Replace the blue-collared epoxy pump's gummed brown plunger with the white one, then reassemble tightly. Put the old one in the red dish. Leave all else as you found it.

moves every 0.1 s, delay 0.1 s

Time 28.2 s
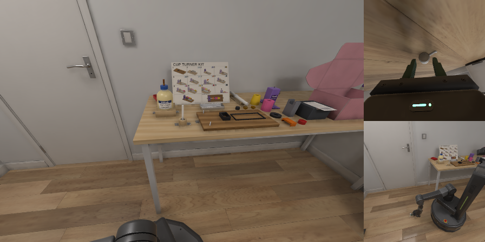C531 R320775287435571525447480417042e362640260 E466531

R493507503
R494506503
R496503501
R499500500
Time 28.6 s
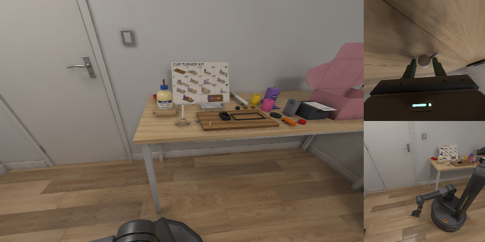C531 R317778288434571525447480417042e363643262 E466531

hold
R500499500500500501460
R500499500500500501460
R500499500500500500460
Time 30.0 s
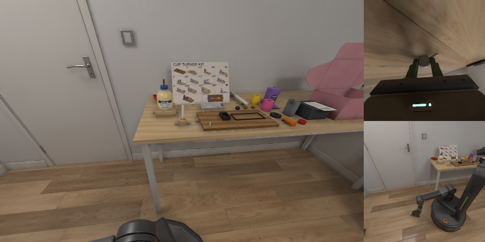C531 R317778288434571525447480417032e363643262 E466531

R500488500e500490500
R500483500e500484500
R500478500e500480500
R500474500e499475500
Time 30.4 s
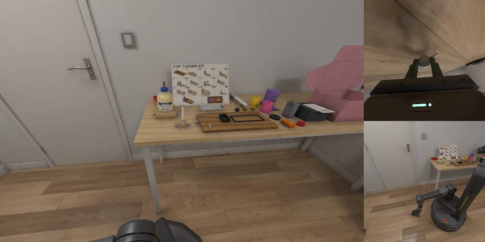C531 R317777288434571525447480417032e363641262 E466531

R500476500e499478500
R501481500e500482500
R500481500e501483500
R500480500e501481500
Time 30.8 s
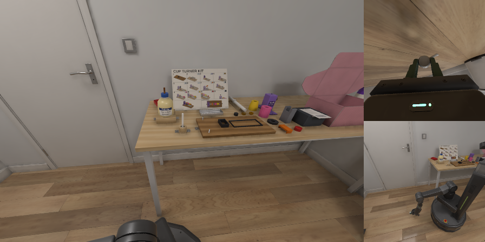C531 R317776288434571525447480417032e362640262 E466531

R500477500e500479500
R500478500e500480500
R500479500e500480500
R501479500e500481500
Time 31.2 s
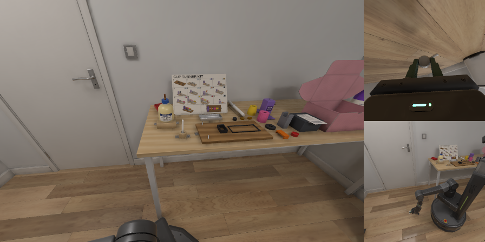C531 R317776288434571525448480417032e362640262 E466531

R500478500e500480500
R500479500e500480500
R500480500e500482500
R500481500e500482500
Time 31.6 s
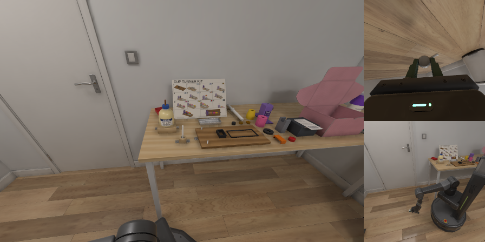C531 R317776288434571525447480417032e362641262 E466531

R500481500e500483500
R500482500e500483500
R500483500e500484500
R501484500e500485500
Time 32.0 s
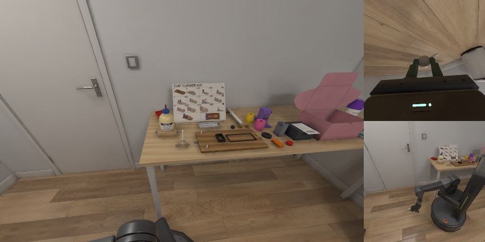C531 R317776288434571525447480417032e362640262 E466531

R501484500e501486500
R500487500e502489500
R500493500
hold
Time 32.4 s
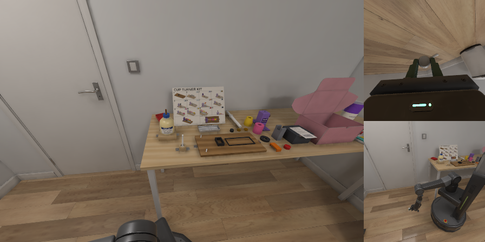C531 R317778288434571525448480417032e363643262 E466531

hold
hold
hold
R499498500
R496493500499498499500
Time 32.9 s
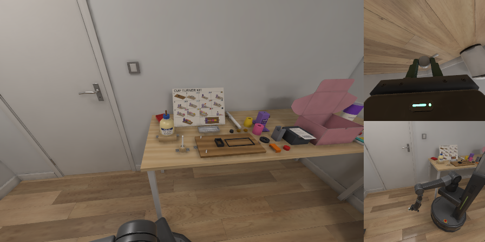C531 R317778288434571525447480417032e363643262 E466531

R491486500498496496500
R486476501497492493500
R482467503496489491500
R483458507496488489500
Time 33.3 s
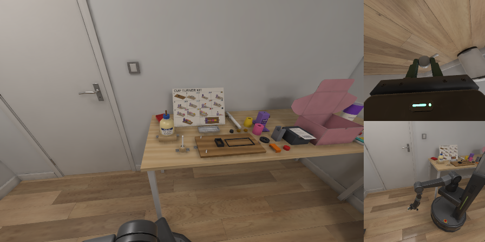C531 R312770288438577516454481413032e360630267 E466531

R486453511497487488500
R492451515498486488500
R497451518499487489500
R502451521499488489500
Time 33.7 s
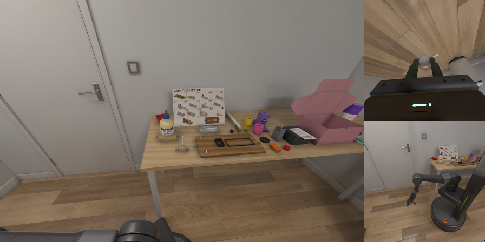C531 R307750293451587502469485406032e361607278 E466531

R507452524500488489500
R510453526501489490500
R513455527501490491500
R515456527502491491500
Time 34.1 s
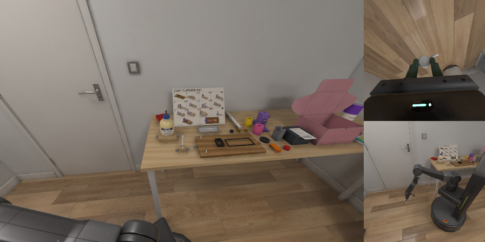C531 R310729304465594495484489402032e366588289 E466531

R518457528502492491500
R520458529502492491500
R522459529502492491500
R523459529503493491500
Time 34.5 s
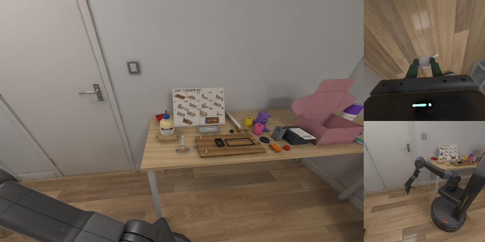C531 R318711316479598494495493400032e373572296 E466531

R525460530503494491500
R526461530503494492500
R527462529503494492500
R529462528503495491500
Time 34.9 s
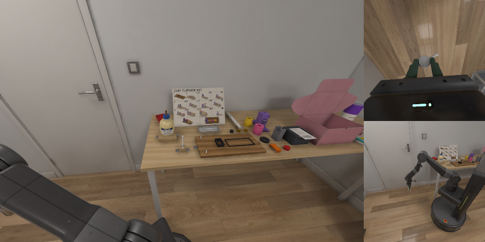C531 R328696328491599496503497400032e380563300 E466531

R530462528503496491500
R531463528502496492500
R532463528502496492500
R533464527503496492500
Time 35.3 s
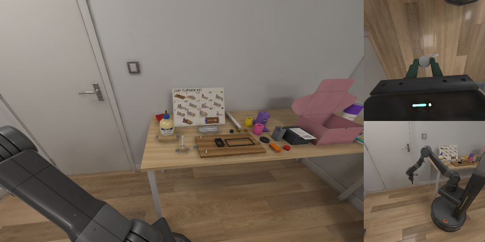C531 R340679341503600500510499401032e389552304 E466531

R534464526503497492500
R535464525502498492500
R536464525502498492500
R537465524503498492500
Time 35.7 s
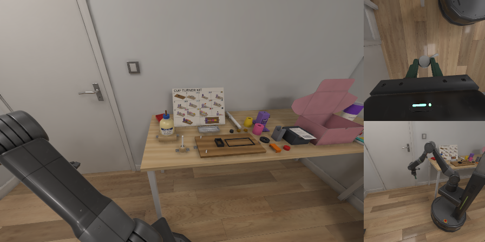C531 R357661354517599504516502401032e402541308 E466531

R538465523503498492500
R539465522502498492500
R540466521502499492500
R541467520502500491500
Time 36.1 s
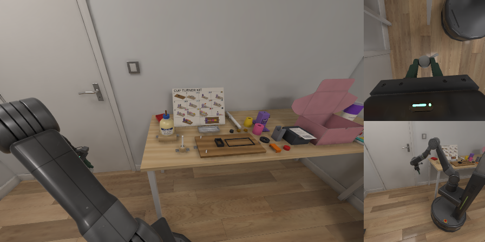C531 R374646364528596508519503402032e413534309 E466531

R542467519502500491500
R542467518502500492500
R543467516501500492500
R544468515501501492500
